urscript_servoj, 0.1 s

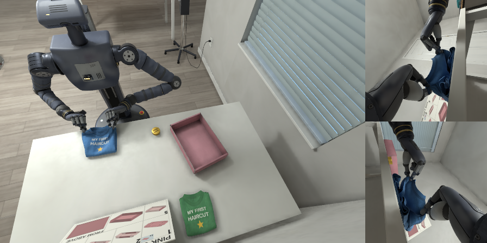R joints -27 32 -18 138 -40 4 18, 394 -94 844, 93 23 -27, 3 70 71, 0, tips 7 51 121, 19 37 120, 6 46 63, -10 42 56, -22 42 51. L joints 23 53 -79 137 -78 -45 57, 401 49 844, 96 -18 -22, -1 77 -64, 0, tips 15 -39 125, 16 -53 126, 7 -45 62, -10 -43 56, -22 -41 51. Torso joints 555. Base. Camera 955 269 1677, -50 18 -85, 27 96 5
servoj([-0.4704, 0.5620, -0.3071, 2.4151, -0.7031, 0.0630, 0.3210]) # right
rq_move(255) # right
set_thumb([0.007, 0.051, 0.121]) # right
set_index([0.019, 0.037, 0.120]) # right
set_middle([0.006, 0.046, 0.063]) # right
set_ring([-0.010, 0.042, 0.056]) # right
set_little([-0.022, 0.042, 0.051]) # right
servoj([0.4088, 0.9229, -1.3794, 2.3881, -1.3533, -0.7834, 0.9917]) # left
rq_move(255) # left
set_thumb([0.015, -0.039, 0.125]) # left
set_index([0.016, -0.053, 0.126]) # left
set_middle([0.007, -0.045, 0.062]) # left
set_ring([-0.010, -0.043, 0.056]) # left
set_little([-0.022, -0.041, 0.051]) # left
set_torso([0.555])
set_base([0.000, 0.000, 0.0000])

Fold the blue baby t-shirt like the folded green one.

servoj([-0.4834, 0.5407, -0.3042, 2.4008, -0.7095, 0.0866, 0.3087]) # right
set_thumb([0.016, 0.063, 0.117]) # right
set_index([0.020, 0.031, 0.116]) # right
set_middle([0.006, 0.045, 0.063]) # right
set_ring([-0.010, 0.042, 0.057]) # right
set_little([-0.021, 0.042, 0.051]) # right
servoj([0.3971, 0.9251, -1.3834, 2.3744, -1.3837, -0.7841, 1.0155]) # left
set_thumb([0.018, -0.061, 0.116]) # left
set_index([0.020, -0.032, 0.117]) # left
set_ring([-0.011, -0.043, 0.056]) # left
set_little([-0.021, -0.042, 0.051]) # left
set_base([0.000, 0.000, 0.0002])
